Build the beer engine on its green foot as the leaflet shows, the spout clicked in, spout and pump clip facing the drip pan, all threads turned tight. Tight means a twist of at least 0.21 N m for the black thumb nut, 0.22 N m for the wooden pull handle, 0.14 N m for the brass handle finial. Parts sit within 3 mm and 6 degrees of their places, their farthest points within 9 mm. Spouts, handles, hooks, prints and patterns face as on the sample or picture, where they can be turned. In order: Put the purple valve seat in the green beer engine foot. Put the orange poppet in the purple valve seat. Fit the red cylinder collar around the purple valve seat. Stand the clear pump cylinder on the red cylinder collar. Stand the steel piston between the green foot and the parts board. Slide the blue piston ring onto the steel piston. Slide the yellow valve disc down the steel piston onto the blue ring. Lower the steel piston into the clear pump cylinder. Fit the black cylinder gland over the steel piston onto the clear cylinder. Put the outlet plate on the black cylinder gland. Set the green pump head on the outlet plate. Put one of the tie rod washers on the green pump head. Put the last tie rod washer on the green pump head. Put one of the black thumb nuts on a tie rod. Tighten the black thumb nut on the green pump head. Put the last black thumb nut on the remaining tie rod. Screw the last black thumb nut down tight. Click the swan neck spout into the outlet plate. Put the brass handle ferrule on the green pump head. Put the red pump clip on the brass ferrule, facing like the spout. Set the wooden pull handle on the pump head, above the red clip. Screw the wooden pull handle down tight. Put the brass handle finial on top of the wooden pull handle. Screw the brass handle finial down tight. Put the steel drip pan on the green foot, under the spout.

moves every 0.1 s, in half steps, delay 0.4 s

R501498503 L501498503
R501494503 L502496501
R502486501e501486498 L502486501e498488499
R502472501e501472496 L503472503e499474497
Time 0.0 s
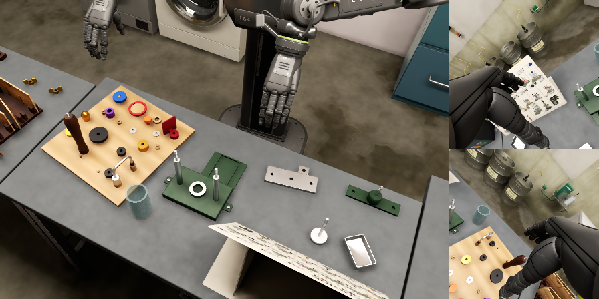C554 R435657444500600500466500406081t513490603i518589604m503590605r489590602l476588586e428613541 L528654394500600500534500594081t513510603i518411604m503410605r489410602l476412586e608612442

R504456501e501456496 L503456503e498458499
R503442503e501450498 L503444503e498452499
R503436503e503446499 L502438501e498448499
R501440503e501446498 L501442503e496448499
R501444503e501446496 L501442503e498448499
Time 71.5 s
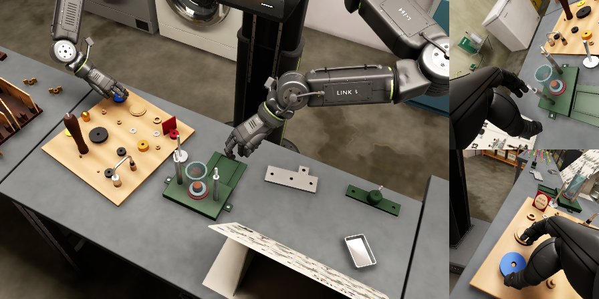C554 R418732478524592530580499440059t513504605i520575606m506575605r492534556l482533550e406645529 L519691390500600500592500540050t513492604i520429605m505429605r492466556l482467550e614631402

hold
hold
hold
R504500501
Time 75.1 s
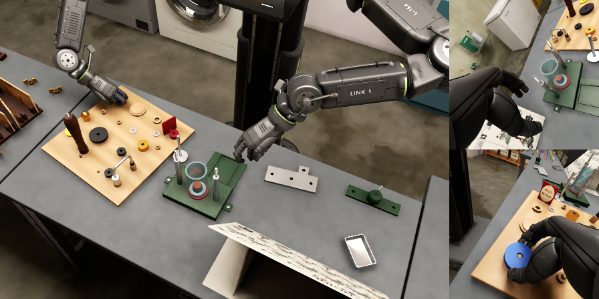C554 R418738478523592532580500440037t513512605i520562605m505562605r492534552l483533547e408649527 L521690388500600500591500540050t513492604i520429605m505429605r492466556l482467550e616630404

R583456426498514499500t502530492r500501498
R591460420499516497500t502532491i498484496m500485495
R593462418499516497500t502533490i498483496m500484494l500501499e498512468
R595462419498516499500r500501499
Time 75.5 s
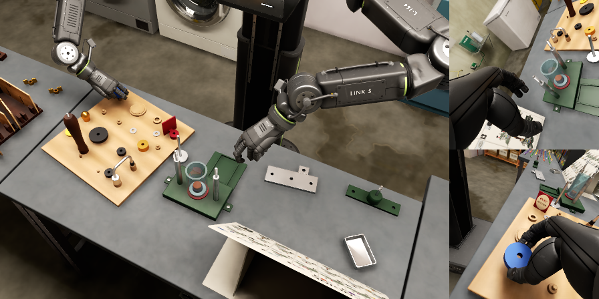C554 R421730475523592531579501439037t513512605i520562605m505562605r492533550l482533545e406644529 L521690388500600500591500540050t513492604i520429605m505429605r492466556l482467550e616630404

R595460419498516499500i498483495m499484494
R595460419498516499500i497483495
R593460418500516500500
R593462418500516500500t503533490r499501499
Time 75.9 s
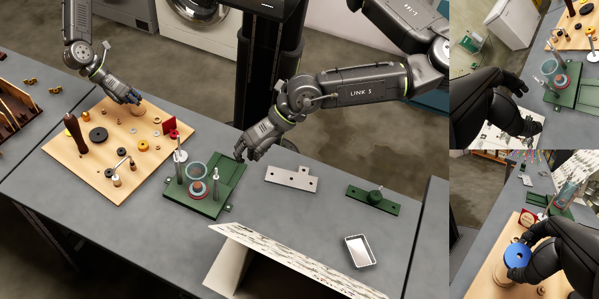C554 R438722460526592529573500432037t513512605i521561605m506562605r492534548l482535543e406646524 L521690388500600500591500540050t513492604i520429605m505429605r492466556l482467550e616630404

R593462418500516500500
R593464418498518499500
R593474420498518499500e519528420
R586490427498516499500
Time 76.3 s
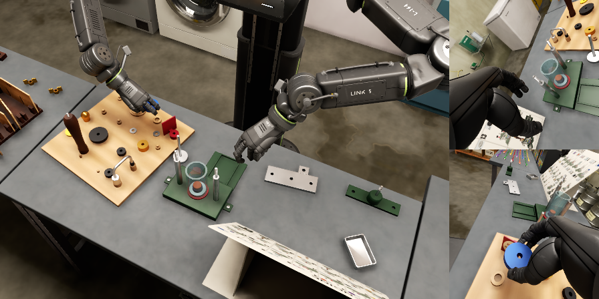C554 R454716446529592526567501425036t513512605i520561605m505561605r492535547l482535543e407650515 L522690388500600500591500540050t513492604i520429605m505429605r492466556l482467550e616630404

R566510443498512499500
R543526465
R522524484
hold
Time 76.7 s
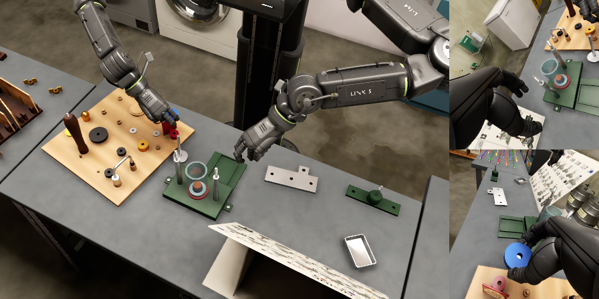C554 R470711431531592524559501419036t513512605i520561605m505561605r491536547l482535543e410655502 L522690388500600500591500540050t513492604i520429605m505429605r492466556l482467550e616630404

hold
hold
hold
hold
